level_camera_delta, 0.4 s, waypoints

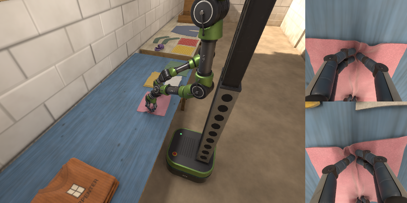R 33 905 1112, 0 100 0, 95 0 -31, 0, tips 0 -11 146, 12 6 147, -12 7 146. L -30 905 915, 0 100 0, -95 0 31, 1, tips 0 9 147, 12 -9 147, -12 -9 147. Base. Camera 1725, -1 67 75, 100 2 0

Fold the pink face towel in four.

R495485500500499501499t500512495i500490495m500491496 L495485500501499500499t500486494i500510496m500511496 B500500500
